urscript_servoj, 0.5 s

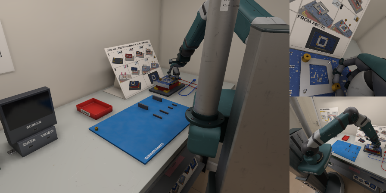R joints -29 56 81 6 0, 654 343 66, 0 0 -100, 88 48 0, 0, tips 10 37 106, 27 55 108, 6 44 70. Torso joints 715. Base. Camera -473 200 478, 87 25 -43, 29 -96 2
servoj([-0.5016, 0.9752, 1.4133, 0.1073, 0.0002])
rq_move(255)
set_thumb([0.010, 0.037, 0.106])
set_index([0.027, 0.055, 0.108])
set_middle([0.006, 0.044, 0.070])
set_torso([0.715])
set_base([0.000, 0.000, 0.0000])

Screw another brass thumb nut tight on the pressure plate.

servoj([-0.5013, 0.9748, 1.4142, 0.1069, 0.0001])
set_thumb([0.018, 0.040, 0.104])
set_index([0.021, 0.052, 0.106])
set_middle([0.006, 0.044, 0.069])
set_base([0.000, 0.000, 0.0001])
